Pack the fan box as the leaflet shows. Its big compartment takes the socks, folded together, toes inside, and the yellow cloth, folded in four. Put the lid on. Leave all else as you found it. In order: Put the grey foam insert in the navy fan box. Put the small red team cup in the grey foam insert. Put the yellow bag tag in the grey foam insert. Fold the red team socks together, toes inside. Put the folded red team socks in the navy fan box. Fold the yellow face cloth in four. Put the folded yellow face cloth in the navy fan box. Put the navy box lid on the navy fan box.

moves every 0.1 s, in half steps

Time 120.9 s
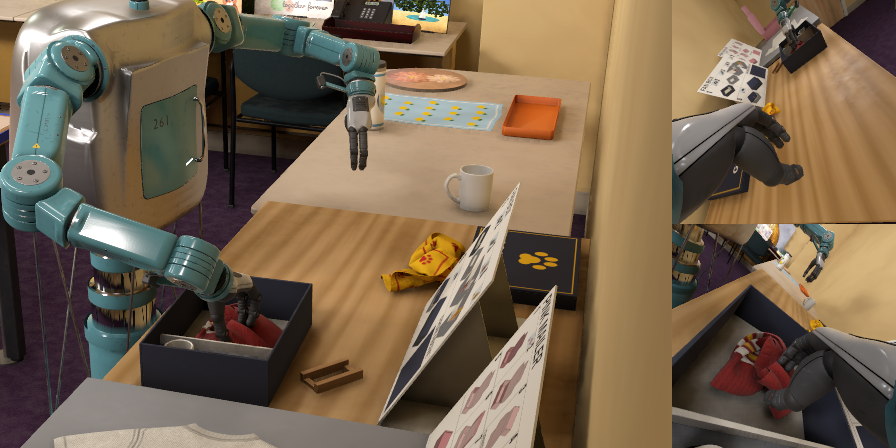C523 R465706632508599515546483587044t515517624i521576625m504576625e388645622 L516681779500600500490500599040t515480624i521426625m504426625e476632862

R499484497
R499474497
R499464497
R500452496
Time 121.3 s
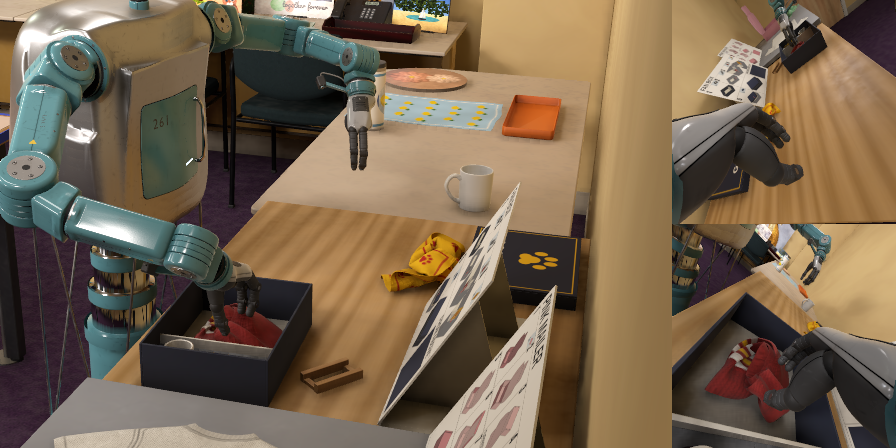C523 R464700631508599515546483587044t515517624i521576625m504576625e387643621 L516681779500600500490500599040t515480624i521426625m504426625e476632862

R500440496
R501428498
R500416500
R500416500
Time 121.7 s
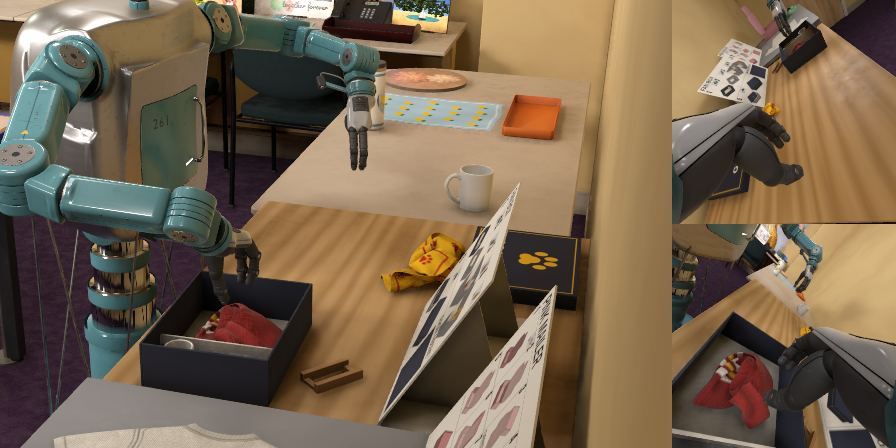C523 R465684631508599515546483587044t515517624i521576625m504576625e385637619 L516681779500600500490500599040t515480624i521426625m504426625e476632862

R498436499
R500460500
R500482500
hold
